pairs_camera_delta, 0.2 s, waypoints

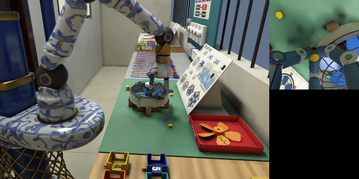R 112 26 872, -1 93 38, -39 -35 85, 10, tips 0 -12 146, 11 6 146, -12 8 146. Base. Camera 1256, 1 -93 -38

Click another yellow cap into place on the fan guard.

position x=+0 y=+1 z=+1 rotation rx=+0.0 ry=+0.0 rz=+0.2 grip=-10 thumb thumb_x=+0 thumb_y=+5 thumb_z=-2 index index_x=-8 index_y=-3 index_z=-4 middle middle_x=+7 middle_y=-5 middle_z=-4 | base forward=+0 left=+0 turn_left=+0.0
